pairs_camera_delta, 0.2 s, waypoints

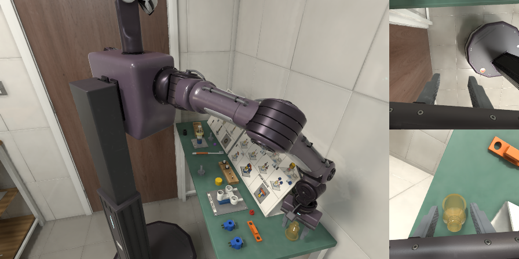R 356 359 707, 0 87 49, -70 -35 63, 54. L -225 -13 1210, 0 87 49, 10 49 -87, 47. Base. Camera 701, 0 -87 -49

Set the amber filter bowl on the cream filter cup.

R: position x=-1 y=+0 z=-1 rotation rx=+0.0 ry=+0.0 rz=+0.1 grip=-40 | L: position x=+0 y=+0 z=+0 rotation rx=+0.0 ry=+0.1 rz=-0.1 | base forward=+0 left=+0 turn_left=+0.0
